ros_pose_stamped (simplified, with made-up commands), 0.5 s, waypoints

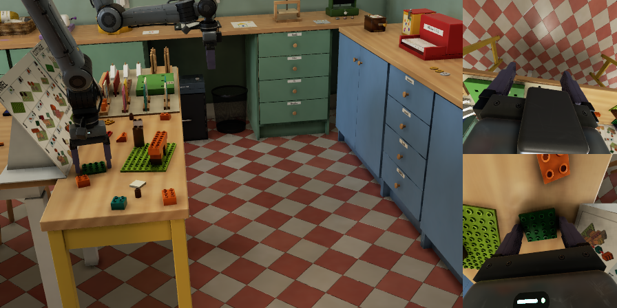R 125 -447 773, 0 0 -100, -98 -20 0, 75. L 495 171 894, 0 0 -100, 0 -100 0, 94. Base. Camera 416 -1845 1389, 6 91 -40, 100 -9 -4
right_pose: {position: {x: 0.1250, y: -0.4473, z: 0.7730}, orientation: {x: -0.776, y: 0.631, z: 0.002, w: 0.001}}
right_gripper: {position: 0.0747}
left_pose: {position: {x: 0.4949, y: 0.1707, z: 0.8938}, orientation: {x: -1.000, y: 0.000, z: 0.000, w: 0.000}}
left_gripper: {position: 0.0940}
base: {forward: 0.0000, left: 0.0000, turn_left: 0.000}

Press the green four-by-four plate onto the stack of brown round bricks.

right_pose: {position: {x: 0.1253, y: -0.4474, z: 0.7731}, orientation: {x: -0.773, y: 0.634, z: 0.002, w: 0.000}}
right_gripper: {position: 0.0537}
left_pose: {position: {x: 0.4949, y: 0.1708, z: 0.8937}, orientation: {x: -1.000, y: 0.000, z: 0.000, w: 0.000}}
base: {forward: -0.0001, left: -0.0003, turn_left: 0.001}
